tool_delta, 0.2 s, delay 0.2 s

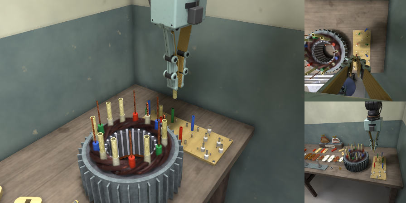R 62 334 661, 0 100 2, 71 -1 70, 11. Camera 565, -1 52 85, 100 1 0

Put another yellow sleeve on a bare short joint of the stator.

R462429438501498510499
